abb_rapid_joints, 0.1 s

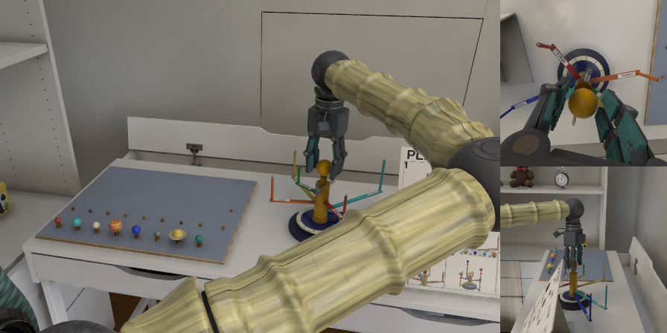R joints 124 62 60 91 -75 -91 -127, 756 -494 185, 0 0 -100, 46 89 0, 50. Torso joints 475. Camera -195 -419 669, 88 10 -46, 11 -99 0
MoveAbsJ [124.0,61.9,60.3,91.1,-75.0,-90.7,-127.4], vmax, fine, tool0;
g_MoveTo 49.5;
Set_torso [475.4];

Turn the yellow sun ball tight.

MoveAbsJ [123.5,62.1,61.0,91.3,-75.3,-90.9,-144.7], vmax, fine, tool0;
